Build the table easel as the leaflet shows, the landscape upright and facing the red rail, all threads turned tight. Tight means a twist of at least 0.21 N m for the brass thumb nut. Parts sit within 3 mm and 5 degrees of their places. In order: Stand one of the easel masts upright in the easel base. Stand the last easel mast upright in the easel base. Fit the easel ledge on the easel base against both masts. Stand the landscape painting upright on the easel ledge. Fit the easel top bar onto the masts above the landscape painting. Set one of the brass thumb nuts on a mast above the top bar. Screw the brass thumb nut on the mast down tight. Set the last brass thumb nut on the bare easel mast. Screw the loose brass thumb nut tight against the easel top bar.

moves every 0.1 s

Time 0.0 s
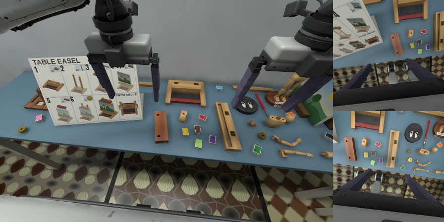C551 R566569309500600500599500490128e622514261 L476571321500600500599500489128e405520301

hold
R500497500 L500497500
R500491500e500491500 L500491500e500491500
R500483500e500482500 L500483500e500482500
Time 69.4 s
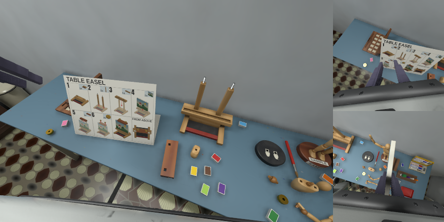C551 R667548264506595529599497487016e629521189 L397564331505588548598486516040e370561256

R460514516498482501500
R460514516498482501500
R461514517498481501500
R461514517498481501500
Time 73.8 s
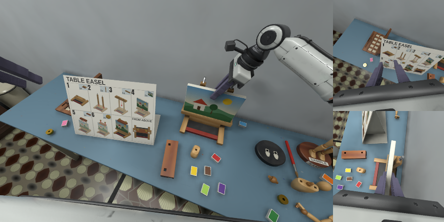C551 R551599352468594512535500594016e607552278 L397564331505588548598486516040e370561256

R501501500
hold
hold
R500501500500500500517
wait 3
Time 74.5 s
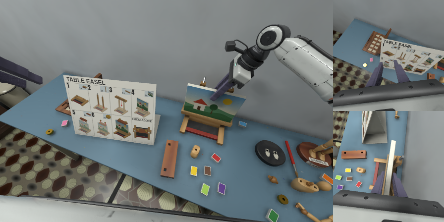C551 R551600352467594512535500594033e607553278 L397564331505588548598486516040e370561256

R500500500
hold
hold
hold
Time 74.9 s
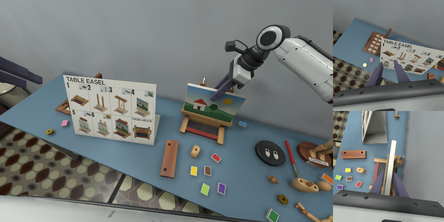C551 R551600352468594512535500594033e607553278 L397564331505588547598486516040e370561256

hold
R501496499
R503491499
R505485498e504490500
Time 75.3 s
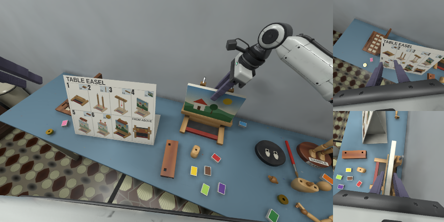C551 R552598351468594512535500594033e608552278 L397564331505588548598486516040e370561256

R507479497
R509473497
R510472495499501500540
R508478492498503500540
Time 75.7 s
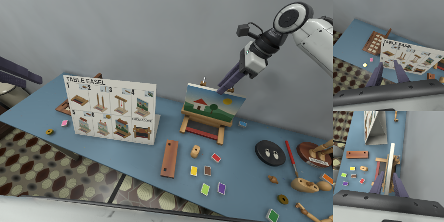C551 R555588350468594512536500593033e610546277 L397564331505588548598486516040e370561256

R504486489498505499540
R498495484496509498540
R490502479495512498540
R481506475494514498525
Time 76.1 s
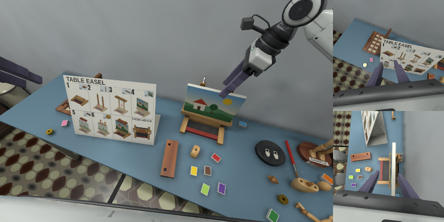C551 R555584343471595511548504588076e612545276 L397564331505588548598486516040e370561256

R474506472493516498500
R469503471493517498500
R466501470494517498500
R466501470494517498500e489496510
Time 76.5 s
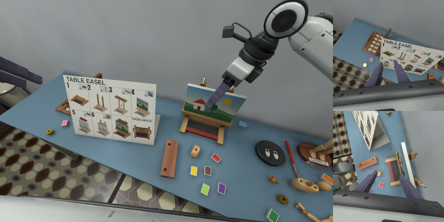C551 R541585330477597509569509572083e610547277 L397564331505588547598486516040e370561256

R467503471494517497500e486497512
R468508473495517497500
R471515476495517498500
R475524480495517498500
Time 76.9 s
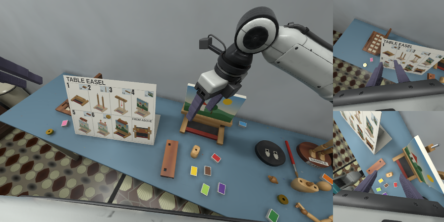C551 R529588319483598507584510554083e603547283 L397564331505588547598486516040e371561256

R478532483495517497500
R480537485496517497500
R481540486497517497500
R482541487497517497500
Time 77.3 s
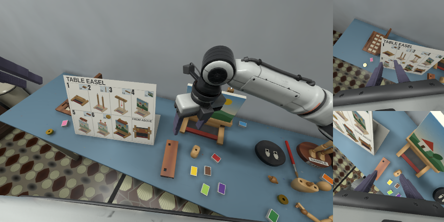C551 R518605311490599504596508526083e594555286 L397564331505588547598486516040e370561256

R482541487497517497500
R482541487497518497500
R482541487498517497500
R483540488498515497500
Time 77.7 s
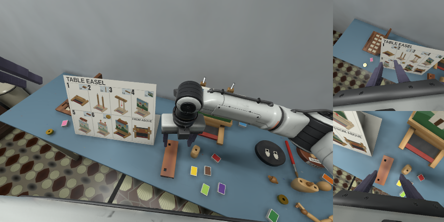C551 R510624305496600502600504499083e585566286 L397564331505588547598486516040e370561256

R486538489499514497500e481518497
R489533492499510498500e486514497
R493526495500506499500
R497518498500503500500
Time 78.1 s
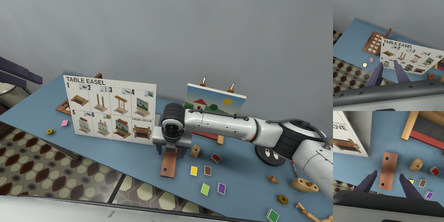C551 R505639302500600500598500483083e578573285 L397564331505588548598486516040e371561256

R499511499500501500500
R500505500
hold
hold
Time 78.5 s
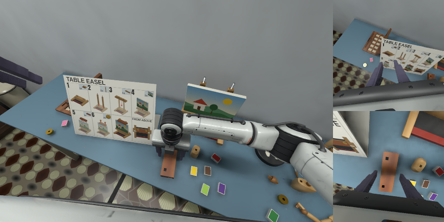C551 R505642301500600500598500482083e578574284 L397564331505588548598486516040e370561256

R500505500
R499511500
R499515500
R500517500
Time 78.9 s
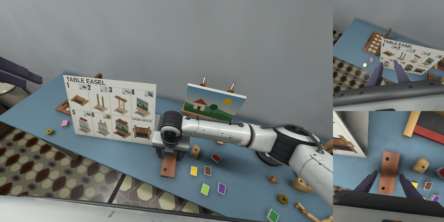C551 R504646301500600500598500482083e577576283 L397564331505588548598486516040e370561256

R500514500
R500509500
R500505500
hold
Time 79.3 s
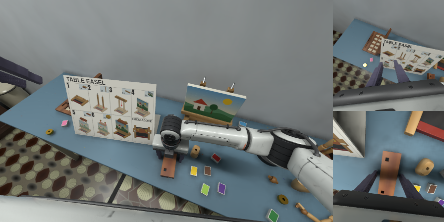C551 R504650301500600500598500482083e577578282 L397564331505588548598486516040e370561256

hold
R500500500500500500460
R501500500500500500460
R501500500500500500460
hold
R499500500500500500460
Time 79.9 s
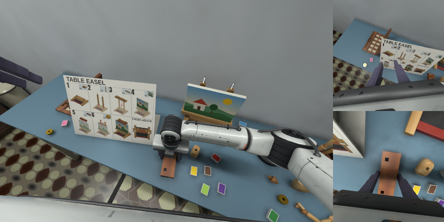C551 R504650301500600500598500482057e577578282 L397564331505588548598486516040e370561256

R500500500500500500460
R500499500500500500490
R500494500500500500490
R500487500500500500490
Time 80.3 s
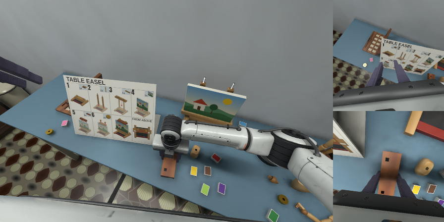C551 R504649301500600500598500482057e577577282 L397564331505588547598486516040e370561256

R500479500
R500474500
R500478500e501489506
R500485500
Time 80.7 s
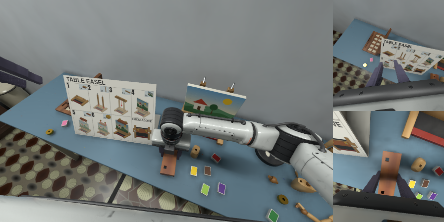C551 R504640301500600500598500482057e578574284 L397564331505588547598486516040e371562256

R500492500
hold
hold
hold
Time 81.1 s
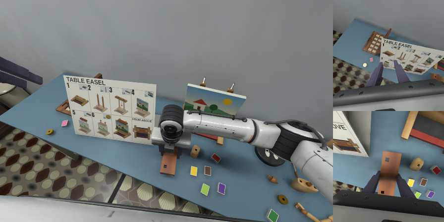C551 R504638301500600500598500482057e578573285 L397564331505588548598486516040e371562256

R502495500500502500500
R504490500500505500500
R507483501500509500500
R510476501500513500500
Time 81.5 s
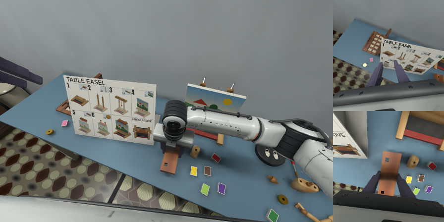C551 R507632301500600500596500472057e579572285 L397564331505588548598486516040e371562256

R513469502500516500500
R515465503500518500500e513481506
R516464505500518500500e516469509
R517464507499518500500e516464509
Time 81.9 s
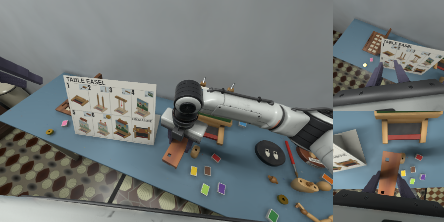C551 R514617303500600501585500447057e585564287 L397564331505588548598486516040e371562256

R518464509499519500500e515463507
R518463510500519499500e515466504
R518463511500518500500e516466501
R519464511500518500500e515468499
